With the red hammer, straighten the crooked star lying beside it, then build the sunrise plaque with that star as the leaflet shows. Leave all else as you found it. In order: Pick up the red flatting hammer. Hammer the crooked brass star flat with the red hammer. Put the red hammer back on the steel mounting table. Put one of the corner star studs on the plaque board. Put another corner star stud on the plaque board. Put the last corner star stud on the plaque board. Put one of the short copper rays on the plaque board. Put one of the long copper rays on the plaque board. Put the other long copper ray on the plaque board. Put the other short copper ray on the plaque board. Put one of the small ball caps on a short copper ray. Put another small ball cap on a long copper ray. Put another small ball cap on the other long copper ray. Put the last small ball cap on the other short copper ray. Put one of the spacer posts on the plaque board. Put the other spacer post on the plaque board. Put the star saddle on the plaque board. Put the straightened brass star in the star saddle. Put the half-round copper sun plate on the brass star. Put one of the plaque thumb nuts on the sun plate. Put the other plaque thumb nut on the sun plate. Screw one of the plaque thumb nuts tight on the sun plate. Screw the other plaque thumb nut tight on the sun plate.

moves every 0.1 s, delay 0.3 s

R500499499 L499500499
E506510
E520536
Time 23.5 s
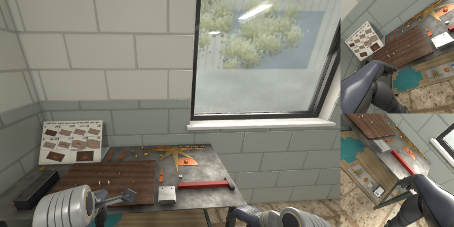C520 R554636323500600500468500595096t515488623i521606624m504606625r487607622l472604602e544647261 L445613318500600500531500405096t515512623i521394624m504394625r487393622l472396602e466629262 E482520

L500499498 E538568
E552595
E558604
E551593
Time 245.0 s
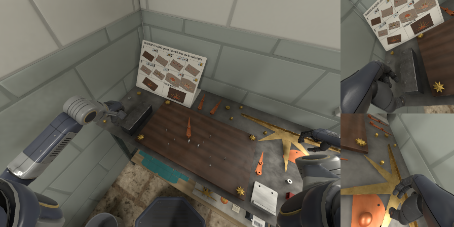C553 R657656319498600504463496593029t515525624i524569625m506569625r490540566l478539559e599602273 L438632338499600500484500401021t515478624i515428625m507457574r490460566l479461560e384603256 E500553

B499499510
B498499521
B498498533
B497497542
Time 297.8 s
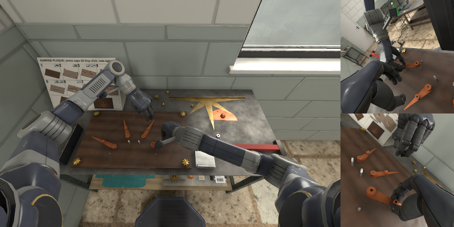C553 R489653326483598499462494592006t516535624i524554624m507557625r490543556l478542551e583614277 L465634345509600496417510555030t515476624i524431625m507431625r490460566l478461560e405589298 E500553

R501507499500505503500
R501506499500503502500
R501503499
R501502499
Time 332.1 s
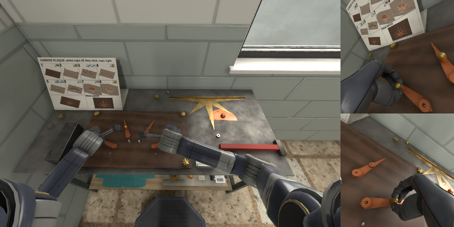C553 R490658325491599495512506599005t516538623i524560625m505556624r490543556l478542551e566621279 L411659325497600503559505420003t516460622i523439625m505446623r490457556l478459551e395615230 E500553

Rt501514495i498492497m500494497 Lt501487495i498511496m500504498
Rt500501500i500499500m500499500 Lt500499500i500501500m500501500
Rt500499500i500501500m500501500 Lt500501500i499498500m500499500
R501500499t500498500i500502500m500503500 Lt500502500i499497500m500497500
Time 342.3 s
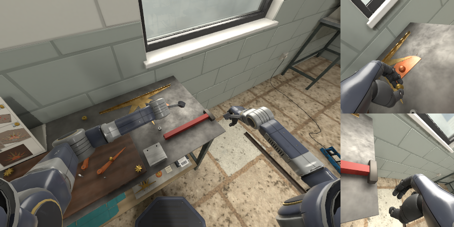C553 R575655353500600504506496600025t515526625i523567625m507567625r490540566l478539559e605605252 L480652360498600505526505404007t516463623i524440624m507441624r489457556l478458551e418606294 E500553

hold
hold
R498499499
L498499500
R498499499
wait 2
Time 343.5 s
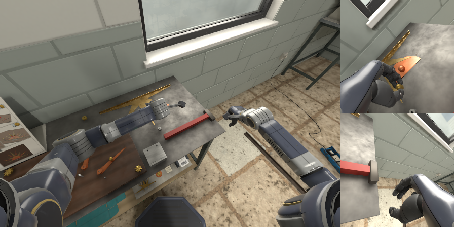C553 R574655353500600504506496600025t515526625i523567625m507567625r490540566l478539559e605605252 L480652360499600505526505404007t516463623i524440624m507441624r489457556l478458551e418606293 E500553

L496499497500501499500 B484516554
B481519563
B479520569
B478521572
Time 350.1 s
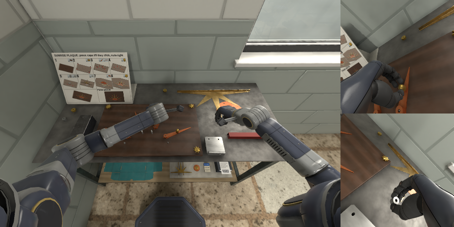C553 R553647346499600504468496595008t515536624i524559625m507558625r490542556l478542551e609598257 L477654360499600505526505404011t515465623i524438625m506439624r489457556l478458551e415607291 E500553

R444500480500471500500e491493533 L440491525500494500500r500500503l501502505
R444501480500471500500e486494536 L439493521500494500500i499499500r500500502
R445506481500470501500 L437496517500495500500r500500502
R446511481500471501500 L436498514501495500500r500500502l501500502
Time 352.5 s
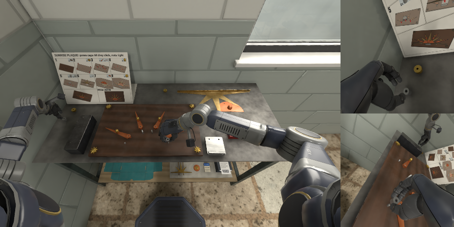C553 R493654325496600500401496513008t515535624i524559625m507558625r490542556l478542551e590596290 L341656363498600502561503421025t515473624i523433625m506434625r490460566l479461560e384596267 E500553

hold
R502500499 L502498499
L503498499
hold
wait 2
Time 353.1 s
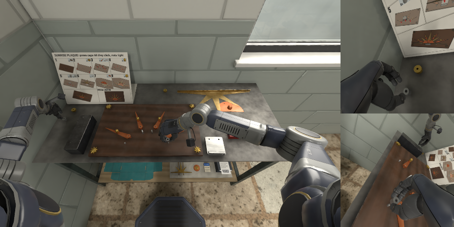C553 R493654325496600500401496512008t515535624i524559625m507558625r490542556l478542551e590596290 L341656363498600502561503421025t515473624i523433625m506434625r490460566l479461560e384596267 E500553

R502503500
R503507501
R502508500
R501507499
R501506499
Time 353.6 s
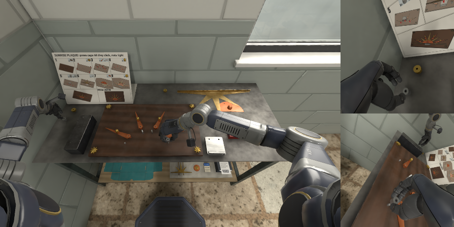C553 R493655325496600500401496512008t515535624i524559625m507558625r490542556l478542551e590597290 L341656363498600502561503421025t515473624i523433625m506434625r490460566l479461560e384596267 E500553

R501504499i498491497r500501500
R501503499
R501503499
R501503499
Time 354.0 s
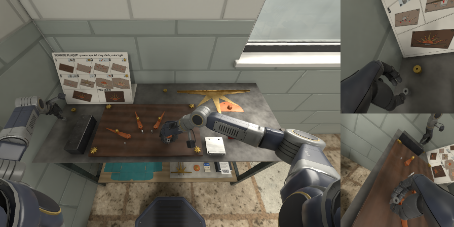C553 R493658325496600500401496512008t515535624i524559625m507558625r490542556l478542551e590598289 L341656363498600502561503421025t515473624i523433625m506434625r490460566l479461560e384596267 E500553

R501502499
hold
R501500499
hold
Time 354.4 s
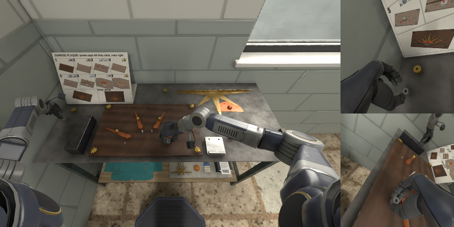C553 R493660325496600500401496512008t515536624i524559625m507558625r490543556l478542551e589599289 L341656363498600502561503421025t515473624i523433625m506434625r490460566l479461560e384596267 E500553

hold
R501503499 L502509498501500501500
R501507499 L502519497t500497500i500503500m500502500e504505501
R501506499 L502522497i500501500e505504504
L501518498t500498500i500502500
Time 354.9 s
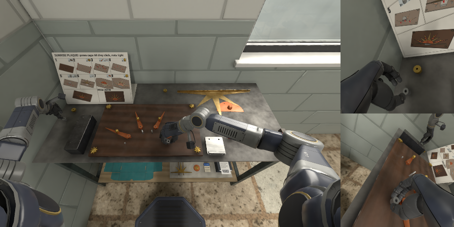C553 R493660325496600500401496512008t515536624i524559625m507558625r490543556l478542551e589599289 L341657364498600503561503421025t515473624i523433625m506434625r490460566l479461560e384597267 E500553

R501502499 L501511499t500497499i500502499m500502499
L501503499t501491498i500505499m500505498r500500497l500500498
Lt500499500i500501500m500501500r500499500l500500499
Lt500496499i500502500m500502500r500499498l500500498
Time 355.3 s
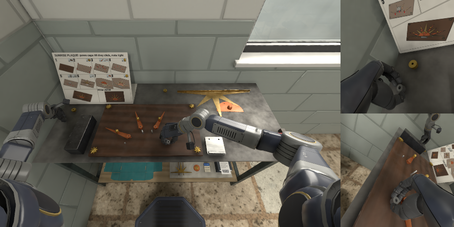C553 R493662325496600500401496512008t515536624i524559625m507558625r490543556l478542551e589600289 L342666363498600503561504421020t515471624i523435625m506435625r490460566l479461560e386599269 E500553

Lt500491498i499504499m500504499r500500497l500500497
Lt501487496i499507498m500507497r500500497
Lr500500497l501499498
Li499508498m500507498r500500497l501499498
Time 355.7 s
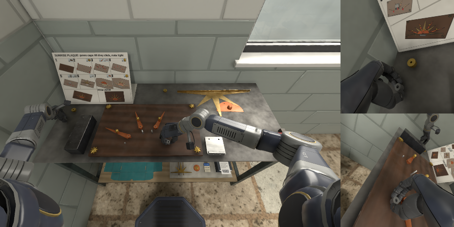C553 R493662326496600500401496512008t515536624i524559625m507558625r490543556l478542551e589600289 L341666363497600503561504421013t516466623i523438625m506438625r490459564l479461558e386599269 E500553

Lm500506498l501499498
Lr500499497l500500498
Lt500489496l500500498
hold
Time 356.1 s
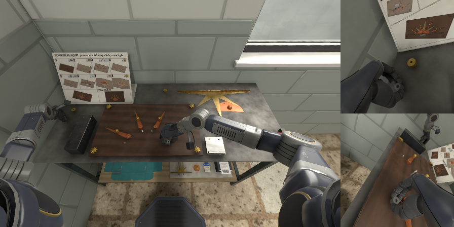C553 R493662326496600500401496512008t515536624i524559625m507558625r490543556l478542551e589600289 L341666363497600503561504421009t516464623i523439625m506440624r490460560l479460555e386599269 E500553

Lr500499498l500499498
hold
hold
R501500499 Lr499499499l500499499
hold
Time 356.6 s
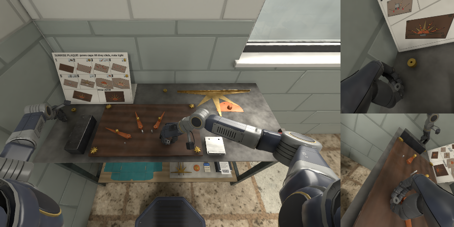C553 R493662326496600500401496512008t515536624i524559625m507558625r490543556l478542551e589600289 L341666363497600503561504421009t516464623i523439625m506440624r490458557l478459551e386599269 E500553

hold
hold
R501499499
hold
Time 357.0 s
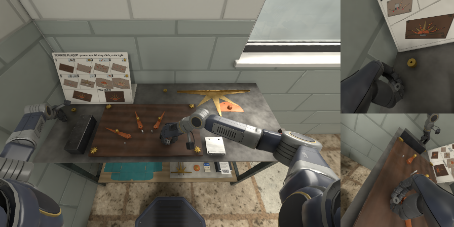C553 R493662325496600500401496512008t515536624i524560625m507558625r490543556l478542551e589600289 L341666363497600503561504421009t516464623i523439625m506440624r490457556l478458551e386599268 E500553

hold
hold
Rt500511497i498493498m499494498 L502486499
Rt500503499i499498499m500498499 L506473498
Rt500499500i500501500m500501500 L518462493
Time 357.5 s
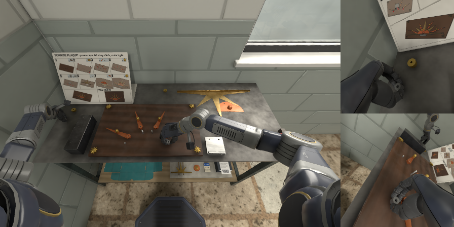C553 R493662325496600500401496512008t515536624i524560625m507558625r490543556l478542551e589600288 L341666363497600503561504421009t516464623i523439625m506440624r490457556l478458551e386599268 E500553

R501499499t500498500i500502500m501503500 L532458486
R502490499500501500500t500497500i500503500m500504500 L541456482500499500500e493502473
R505479499500503500500t500501500i500499500m500500499 L546458481e494501478
R518473498500512500500t500495500i500505500m500504500r500500501l500499501 L552464479t499489497e498503482
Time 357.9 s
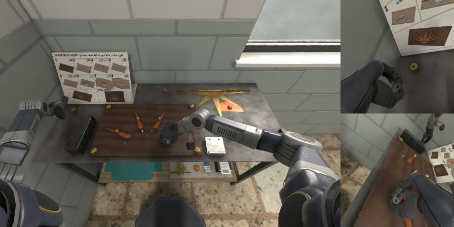C553 R493662325496600500401496512011t515534625i524561626m506559625r490543556l478542551e589600288 L347654361497600503561505421009t516464623i523439625m506440624r490457556l478458551e383599260 E500553

R533471497500522500500t500487500i500513500m500513500r500498503l501498503 L557472477e502507486
R541475497500529500500t500479500i500519500m500520501r500499503l501498506 L560483476e506511489
R544483496499531499500t500475500i500525500m500522501r500498506l500499503 L562493475e509514492
R544491496499532499500t500474500i500526500m500526500 L563498475e511515495
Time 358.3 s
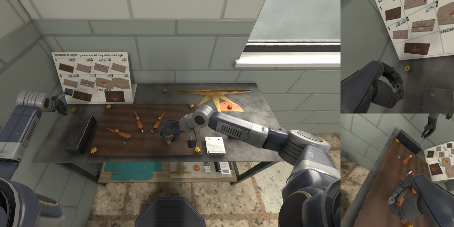C553 R499653325496600501403496525018t515531625i524564626m507563625r490543557l478542551e598596283 L367637353497600504562505422009t516464623i523439625m506440624r490457556l478458551e382601250 E500553

R544497496499532499500t500478499i499521499m500526499r500500504l500500502 L563501475e512515499
R545499497499532499500t500483498r500500502 L563505475e514516502
R545501497499532499500i500506498r500500502 L562510475e517517504
R544506497499532499500l500500502 L559519476e520519503
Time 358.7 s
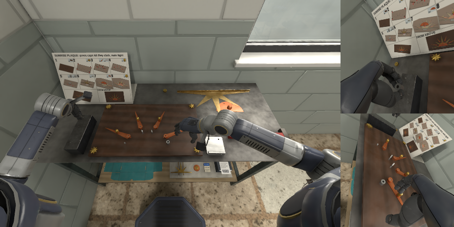C553 R517646324497600502425497566080t515500625i524596626m507593626r490540563l478540555e607599264 L393634342497600504562505422009t516464623i523439625m506440624r490457556l478458551e386608248 E500553

R544511497499531499500r500500502 L556527478e522520501
R541515497499529499500l501500501 L551532480e521518499
R535518497499525499500 L544532482e519515498
R526516497499519499500l501499501 L533527486e514511499
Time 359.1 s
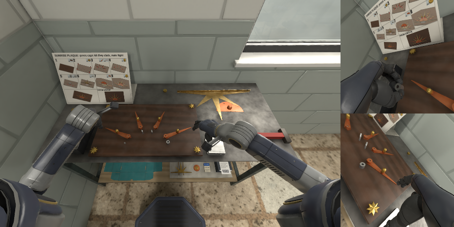C553 R537647324498600502465498594096t515488623i524605624m507606625r490541565l478540558e606606245 L419640332497600504562505422009t516464623i523439625m506440624r490457556l478458551e395616248 E500553

R518511498499513499500 L522519490
R509506499499507499500 L512510495
R502502499
R500500499500500500500
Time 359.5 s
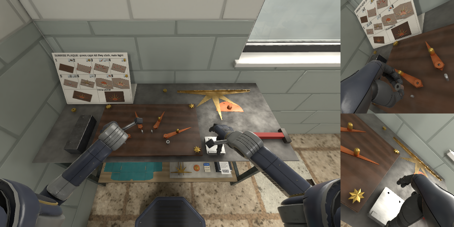C553 R551654323499600501498499600096t515488623i524605624m507606625r490541566l479539559e601610235 L436653326497600503562505421009t516464623i523439625m506440624r490457556l478458551e401621248 E500553

hold
hold
hold
L499500499
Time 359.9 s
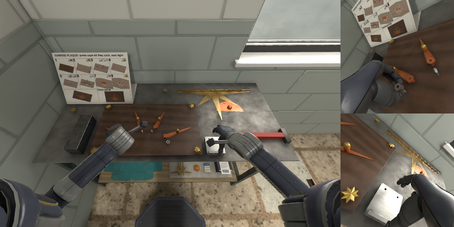C553 R552655323500600500502500600096t515488623i524605624m507606625r490540567l479539560e601611234 L438654325497600503562504421009t516464623i523439625m506440624r490457556l478458551e402621248 E500553

R499499499 L498500499
L498500499
hold
Lt499488495i499506498m500505498
hold
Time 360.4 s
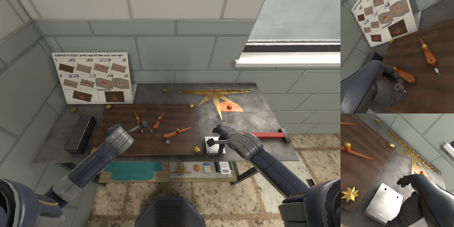C553 R552655323500600500502500600096t515488623i524605624m507606625r490540567l479539560e601611235 L438654325497600503562504421009t516464623i523439625m506440624r490457556l478458551e401621247 E500553

hold
hold
hold
hold
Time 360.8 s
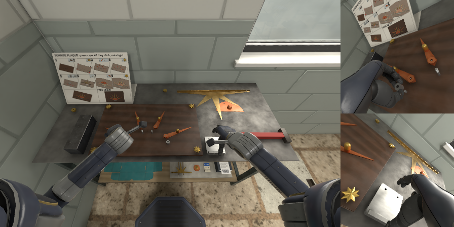C553 R552655323500600500502500600096t515488623i524605624m507606625r490540567l479539560e601611235 L438654325497600503562504421009t515464623i523439625m506440624r490457556l478458551e401621247 E500553

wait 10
L501502498
L501505497
L501507497
L500507499
L500506499
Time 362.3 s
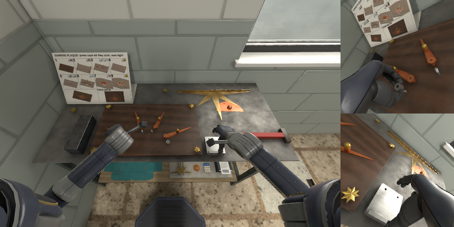C553 R552655323500600500502500600096t515488623i524605624m507606625r490540567l479539560e601611235 L438655325497600503562504421009t515464623i523439625m506440624r490457556l478458551e401621247 E500553

L500504499
L500503499
L500503499
L499502499
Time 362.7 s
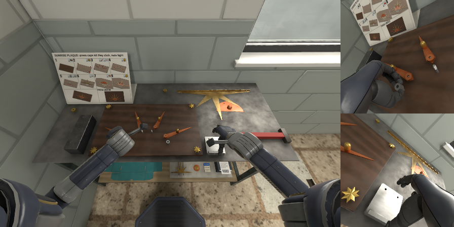C553 R552655323500600500502500600096t515488623i524605624m507606625r490540567l479539560e601611235 L438658324497600503562504421009t515464623i523439625m506440624r490457556l478458551e401621246 E500553

L499502499
hold
hold
hold
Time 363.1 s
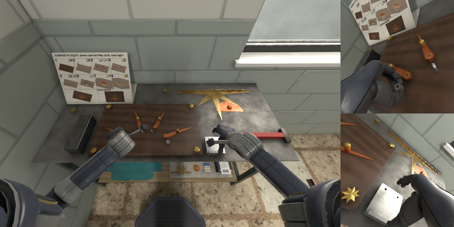C553 R552655323500600500502500600096t515488623i524605624m507606625r490540567l479539560e601611235 L438659325497600503562504421009t515464623i523439625m506440624r490457556l478458551e401621246 E500553

hold
R499507500 L500503500t501486495i499508497m500507497
R499514500 L500506500t502477490i498512495m499511495l500500501
R499518500 L501505499t502476490i498513495
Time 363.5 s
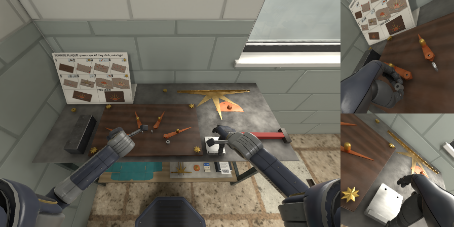C553 R552655323500600500502500600096t515488623i524605624m507606625r490540567l479539560e601611235 L438660324497600503562504421009t515464623i523439625m506440624r490457556l478458551e401621246 E500553

R499519500 L501503499501500500500m500512495
R500517499 L500501500t502476490l501500500
R500513499e502498502 Lm500513495
Lt502476489
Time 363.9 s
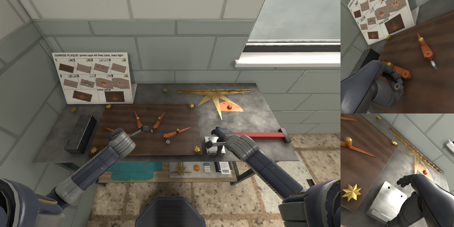C553 R552663323500600500502500600096t515488623i524605624m507607625r490540567l479539560e600612234 L438662325497600503562505421007t515462623i524441624m505440624r490457556l478458551e401621245 E500553

R500502500
hold
Rt500510502i500490502m500494501
R500499499
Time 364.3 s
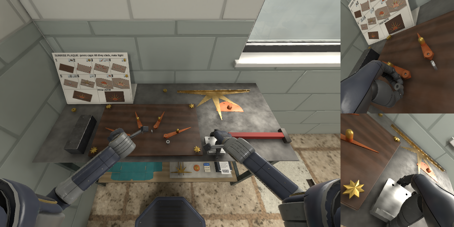C553 R552666323500600500502500600096t515488623i524605624m507607625r490540567l479539560e600612235 L438662325497600504562505421006t515463623i524441624m505441625r490457556l478458551e401621246 E500553

Rt500504501i500492501m500494500
Ri500498501m499500500
Rt500514503i499492502m499495501r500500498l500500499
Rt501530503i499486503m500490501r500500497l500500497
